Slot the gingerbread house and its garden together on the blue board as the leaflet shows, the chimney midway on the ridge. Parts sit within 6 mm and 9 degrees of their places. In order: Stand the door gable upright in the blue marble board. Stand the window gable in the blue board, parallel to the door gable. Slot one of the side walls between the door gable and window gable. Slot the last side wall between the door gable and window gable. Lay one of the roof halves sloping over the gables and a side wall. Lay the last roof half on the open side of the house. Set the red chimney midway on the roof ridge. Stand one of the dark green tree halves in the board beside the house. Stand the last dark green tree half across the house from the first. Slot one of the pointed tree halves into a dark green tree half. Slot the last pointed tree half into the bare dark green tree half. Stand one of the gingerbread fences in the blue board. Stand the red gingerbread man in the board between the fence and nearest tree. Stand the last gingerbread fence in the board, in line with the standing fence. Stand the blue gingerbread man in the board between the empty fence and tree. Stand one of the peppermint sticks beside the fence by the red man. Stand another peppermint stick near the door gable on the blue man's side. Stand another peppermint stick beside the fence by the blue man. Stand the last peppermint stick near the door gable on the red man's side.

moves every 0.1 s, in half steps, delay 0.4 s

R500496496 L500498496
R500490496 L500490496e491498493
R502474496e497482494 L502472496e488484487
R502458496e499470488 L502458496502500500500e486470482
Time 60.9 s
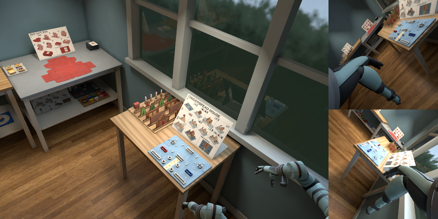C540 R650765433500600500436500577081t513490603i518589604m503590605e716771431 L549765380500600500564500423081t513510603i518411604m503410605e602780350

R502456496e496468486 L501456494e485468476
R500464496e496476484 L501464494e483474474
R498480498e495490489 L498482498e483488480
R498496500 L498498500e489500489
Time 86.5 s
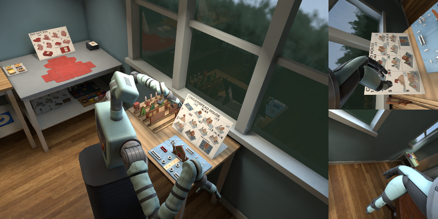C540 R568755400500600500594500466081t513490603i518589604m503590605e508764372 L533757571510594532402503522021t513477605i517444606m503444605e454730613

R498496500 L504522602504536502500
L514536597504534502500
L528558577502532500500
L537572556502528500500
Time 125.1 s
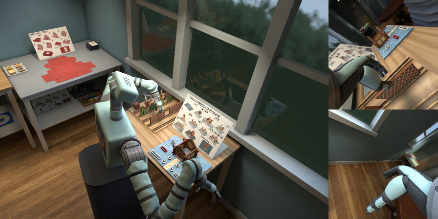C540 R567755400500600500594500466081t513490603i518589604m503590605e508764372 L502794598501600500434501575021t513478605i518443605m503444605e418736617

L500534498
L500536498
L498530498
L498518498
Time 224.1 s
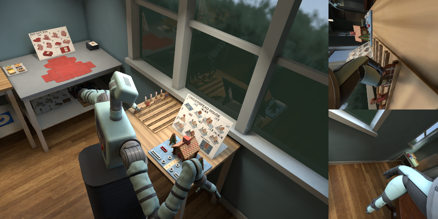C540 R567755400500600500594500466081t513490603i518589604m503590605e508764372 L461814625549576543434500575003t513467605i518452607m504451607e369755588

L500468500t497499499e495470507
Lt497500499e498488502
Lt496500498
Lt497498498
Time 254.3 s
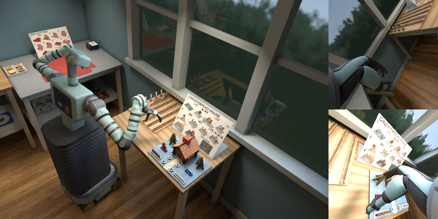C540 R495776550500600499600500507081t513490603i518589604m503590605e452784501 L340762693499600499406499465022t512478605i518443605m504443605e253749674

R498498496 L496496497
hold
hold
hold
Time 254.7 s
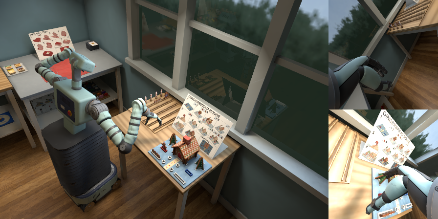C540 R495783550500600499600500506081t513490603i518589604m503590605e452792500 L340769693500600500406500465022t512478605i518443605m504443605e254759675

L500500500
R502498498498498498500
R507498491489496493500
R518498482474490487500
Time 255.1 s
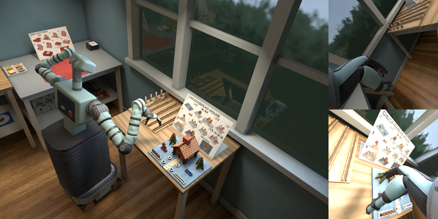C540 R495783549500600500600500506081t513490603i518589604m503590605e452792500 L339769693500600500406500465022t512478605i518443605m504443605e254760675

R529494474459484481500
R539488469445480475500
R544480462430474470500e502488496
R550468460412470468500e501488494
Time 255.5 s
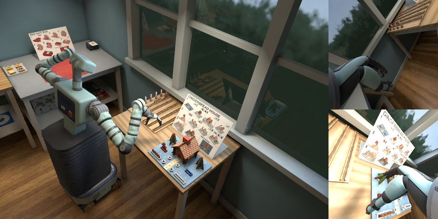C540 R496783548502600496600498508081t513490603i518589604m503590605e452792500 L340769693500600500406500465022t512478605i518443605m504443605e254760675

R552454461393468469500e501480490
R549434472375466469500e498478486
R541418491359468469500e499476488
R531404520343470467500e499472490
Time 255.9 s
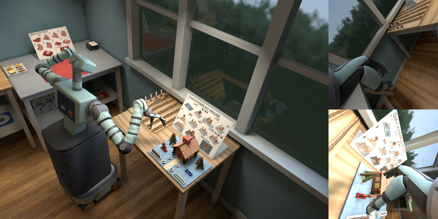C540 R505780541523588459596488526081t513490603i518589604m503590605e452789498 L340769693500600500406500465022t512478605i518443605m504443605e254760675

R515400559330476464500e501474490
R498410599322482461500e503476496
R480430635323490455500e506482499
R463456660330494446500e509492505
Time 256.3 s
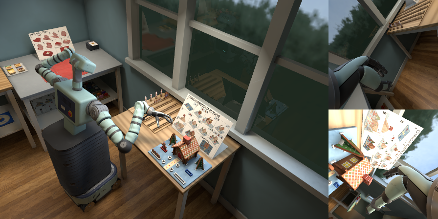C540 R517765534552517416584507554081t513490603i518589604m503590605e453784496 L340769693500600500406500465022t512478605i518443605m504443605e254760675

R450482671341498437500e514504514
R446504672358500429500e519518524
R450516667376500422500e527524537
R451526661389498417500e532530548
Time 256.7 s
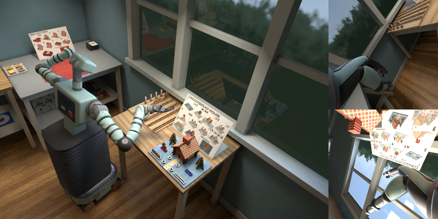C540 R518744551554425462584542534081t513490603i518589604m503590605e454778495 L340769693500600500406500465022t512478605i518443605m504443605e254760675

R452534651401496413500e535530558
R451544641408494408500e538524566
R449552629416492403500e539516570
R453558614423490401500e539508574
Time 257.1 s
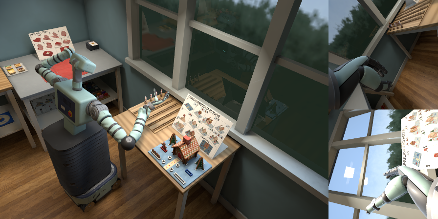C540 R507742592512421560599512496081t513490603i518589604m503590605e459782501 L340769693500600500406500465022t512478605i518443605m504443605e254760675

R459562598429486398500e537500576
R466564583433482399500e535492576
R476560567440478401500e533486575
R486550552446476404500e529480573
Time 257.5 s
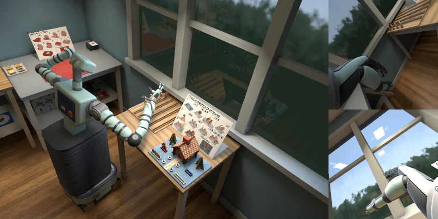C540 R494755629476496597580442517081t513490603i518589604m503590605e467788515 L340769693499600500406500465022t512478605i518443605m504443605e254760675

R495542539451474409500e525476570
R501532528455472415500e522472564
R508524519460474422500e517472558
R514516514466476432500e514474553
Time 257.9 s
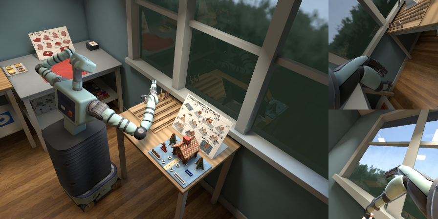C540 R487772648487558580518422560081t513490603i518589604m503590605e474787531 L340769693500600500406500465022t512478605i518443605m504443605e254760675

R515508508469476441500e510474547
R515504504472480451500e507478539
R512498501479484460500e506480532
R510496499484488472500e505486524
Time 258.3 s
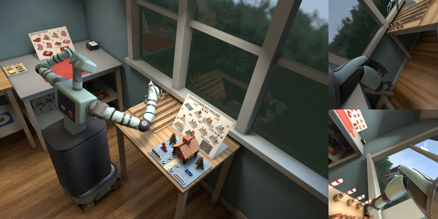C540 R488781654516579559466448579081t513490603i518589604m503590605e479782545 L340769693500600500406500465022t512478605i518443605m504443605e254760675

R508494499490492481500e502490518
R504496498495496491500
hold
hold
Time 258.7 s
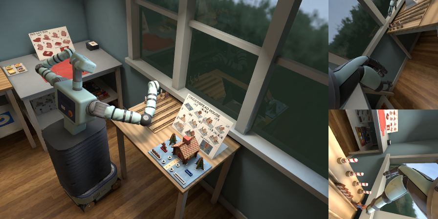C540 R493783656543578545437490577081t513490603i518589604m503590605e480777553 L340769693500600500406500465022t512478605i518443605m504443605e254760675

hold
hold
hold
hold
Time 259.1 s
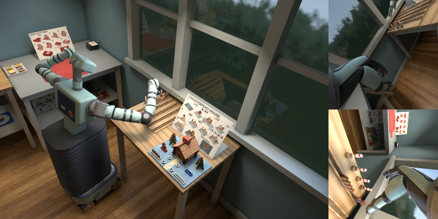C540 R495783656548576543433500575081t513490603i518589604m503590605e481775554 L340769693500600500406500465022t512478605i518443605m504443605e254760675

R500496496
hold
R500498498
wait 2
R498506496t500504501i500496501m500496500
R497520494t500510501i500490501m500490500
R497544494t500511501i500488501m500488500
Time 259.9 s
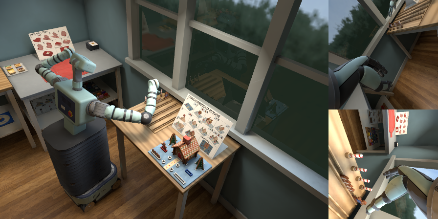C540 R495783655548576543434500575081t513490603i518589604m503590605e481775554 L340769693500600500406500465022t512478605i518443605m504443605e254760675

R497564494t500513500i500488500m500488500
R498568496t500511500i500489500m500488500
R498564496t500511500i500489500m500488500
R500552500498500500500t500513500i500489500m500488500
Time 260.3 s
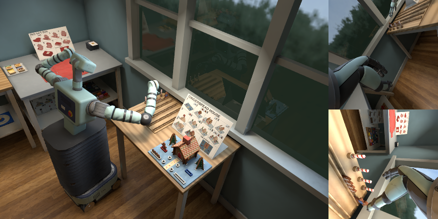C540 R495787655548576543434500575074t513496605i518582606m503583605e480777554 L339769693500600500406500465022t512478605i518443605m504443605e254760675

R504538503t500512500i500489500m500488500
R504518502t500511500m500489500
Rt500503500i500494500m500495500
Rt500503500i500496500m500496500
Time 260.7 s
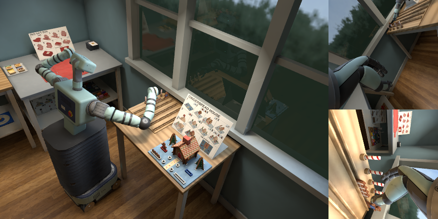C540 R494801655548577543434500575047t513509605i518568606m504569605e478785551 L340769693500600500406500465022t512478605i518443605m504443605e254760675

Rt500501499i500497499m500499499
R500500500t500501500i500499500m500499500
R511516509t500503500i500498500m500499500
R520534518t500508499i500495499m500497500
